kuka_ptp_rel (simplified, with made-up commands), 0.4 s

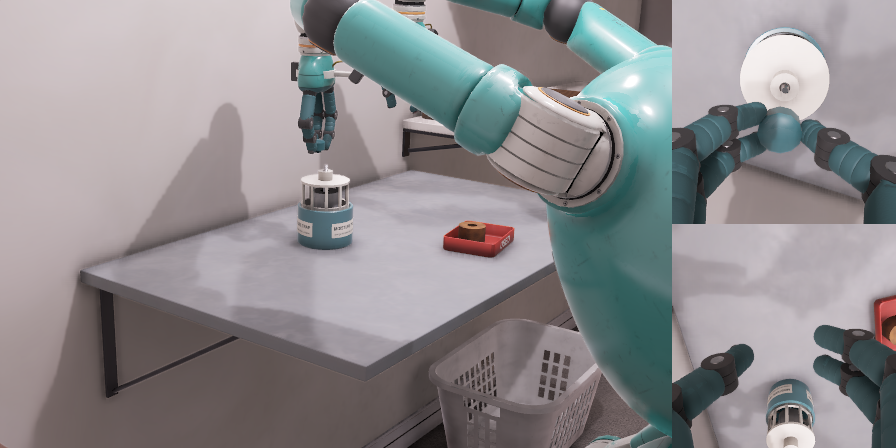R joints 136 65 -79 77 106 -103 -135, 593 -210 952, 1 0 -100, -100 1 -1, 41, tips 0 -30 145, 12 28 147, -12 28 147. L joints 144 37 -98 59 -62 89 160, 614 23 907, 0 0 -100, -34 94 0, 20, tips 0 18 145, 12 -19 146, -12 -18 146. Torso joints 298. Base. Camera -360 1195 1206, 60 -75 -28, -78 -62 2

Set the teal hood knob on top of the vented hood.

R: PTP_REL {A1 -0.09, A2 0.61, A3 0.18, A4 0.05, A5 -0.08, A6 -0.26, A7 -0.52}
L: PTP_REL {A1 0.03, A2 0.08, A3 0.01, A4 0.21, A5 -0.01, A6 -0.03, A7 0.13}
L: GRIP(5.4)
